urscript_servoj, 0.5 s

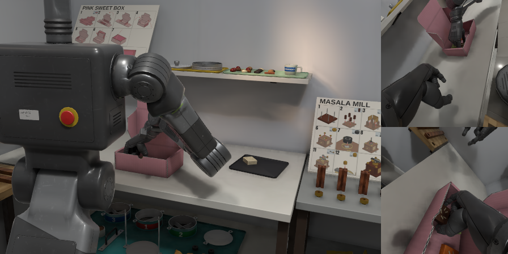R joints 30 28 -44 103 56 -70 -34, 411 -58 19, 10 -2 -99, 22 98 0, 35, tips 15 14 125, 16 85 126, 6 44 67, -10 42 59, -22 41 54. L joints 24 53 -20 123 71 -78 -11, 383 216 145, 0 0 -100, -60 80 0, 22, tips 15 -21 124, 15 -73 125, 6 -43 74, -10 -40 66, -21 -39 60. Torso joints 374. Base. Camera -905 -477 536, 95 15 -26, 16 -99 2
servoj([0.5159, 0.4947, -0.7661, 1.8051, 0.9761, -1.2137, -0.5923]) # right
rq_move(161) # right
set_thumb([0.015, 0.014, 0.125]) # right
set_index([0.016, 0.085, 0.126]) # right
set_middle([0.006, 0.044, 0.067]) # right
set_ring([-0.010, 0.042, 0.059]) # right
set_little([-0.022, 0.041, 0.054]) # right
servoj([0.4106, 0.9169, -0.3456, 2.1436, 1.2408, -1.3570, -0.1982]) # left
rq_move(196) # left
set_thumb([0.015, -0.021, 0.124]) # left
set_index([0.015, -0.073, 0.125]) # left
set_middle([0.006, -0.043, 0.074]) # left
set_ring([-0.010, -0.040, 0.066]) # left
set_little([-0.021, -0.039, 0.060]) # left
set_torso([0.374])
set_base([0.000, 0.000, 0.0000])

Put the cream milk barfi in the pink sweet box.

servoj([0.5330, 0.4958, -0.7601, 1.8258, 0.9839, -1.2398, -0.5718]) # right
rq_move(138) # right
set_thumb([0.015, 0.006, 0.125]) # right
set_index([0.015, 0.087, 0.126]) # right
set_middle([0.006, 0.044, 0.074]) # right
set_ring([-0.010, 0.041, 0.065]) # right
set_little([-0.021, 0.039, 0.059]) # right
rq_move(197) # left
set_index([0.015, -0.072, 0.125]) # left
set_middle([0.006, -0.044, 0.074]) # left
set_little([-0.021, -0.039, 0.059]) # left
set_base([0.000, 0.000, 0.0004])
